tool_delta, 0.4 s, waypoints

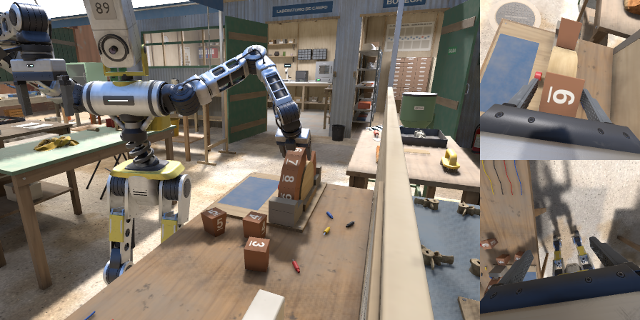R -477 98 747, 0 100 0, -98 0 20, 110. L 203 311 1056, 25 82 52, 90 -1 -43, 82. Base. Camera 507, 0 30 96, 100 1 0

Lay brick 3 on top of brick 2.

R500500500 L474501444501492498500 B500500500
